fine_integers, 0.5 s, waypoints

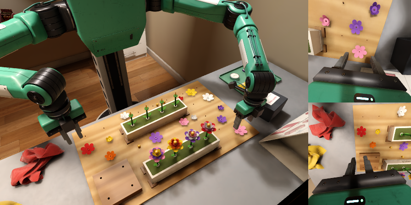R 548 -320 204, 0 0 -100, -15 99 0, 25. L 713 288 64, -1 0 -100, 0 100 0, 69. Base. Camera 1005 -261 709, -64 32 -70, 49 87 -5
54836,-32019,20383,2339,-31287,6,2515,71321,28785,6450,25,-31359,13,6896,0,0,0

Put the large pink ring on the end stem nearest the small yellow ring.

54832,-31946,20384,2336,-31287,4,2515,71437,28705,2308,161,-31349,8,6896,-18,14,1
